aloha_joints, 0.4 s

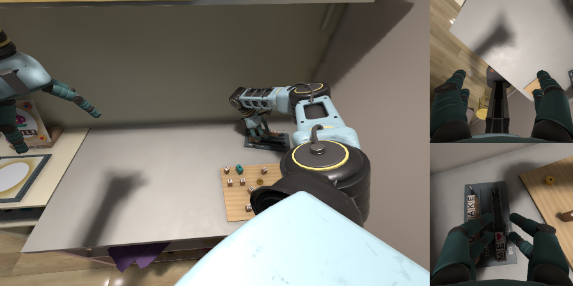R joints 60 72 -87 63 73 -93 -121, 314 -622 880, -54 -27 -80, -45 89 0, 26, tips 19 -21 131, 19 21 131, -19 21 131, -19 -21 131. L joints 122 -4 -106 49 -54 98 -39, 514 -31 1225, 0 0 -100, 0 -100 0, 112, tips 19 66 131, 19 -66 131, -19 -66 131, -19 66 131. Torso joints 764. Base. Camera 107 -60 1461, 44 -48 -76, -74 -68 0
[2.126, -0.073, -1.854, 0.853, -0.949, 1.710, -0.681, 1.00, 0.019, 0.066, 0.131, 0.019, -0.066, 0.131, -0.019, -0.066, 0.131, -0.019, 0.066, 0.131, 1.042, 1.254, -1.522, 1.105, 1.268, -1.631, -2.121, 0.23, 0.019, -0.021, 0.131, 0.019, 0.021, 0.131, -0.019, 0.021, 0.131, -0.019, -0.021, 0.131, 0.764, 0.000, 0.000, 0.000]

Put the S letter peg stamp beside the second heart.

[2.126, -0.073, -1.854, 0.854, -0.950, 1.710, -0.681, 1.00, 0.019, 0.066, 0.131, 0.019, -0.066, 0.131, -0.019, -0.066, 0.131, -0.019, 0.066, 0.131, 0.972, 1.439, -1.481, 1.376, 1.475, -1.630, -1.760, 0.23, 0.019, -0.022, 0.130, 0.019, 0.022, 0.131, -0.019, 0.021, 0.131, -0.019, -0.021, 0.130, 0.764, 0.000, 0.000, 0.000]
